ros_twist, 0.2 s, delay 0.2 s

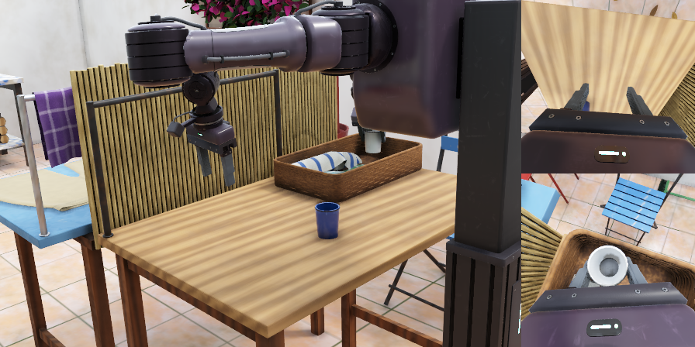R 608 -577 91, 22 -50 -84, -91 -41 0, 58. L 402 245 204, 8 -18 -98, 100 0 8, 70. Camera -588 998 583, 72 -63 -29, -67 -74 -5

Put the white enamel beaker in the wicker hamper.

right_twist: {linear: {x: -0.004, y: 0.001, z: -0.038}, angular: {x: 0.00, y: 0.00, z: 0.00}}
right_gripper: {position: 0.052}
left_twist: {linear: {x: 0.000, y: 0.000, z: 0.000}, angular: {x: 0.00, y: 0.00, z: 0.00}}
left_gripper: {position: 0.070}
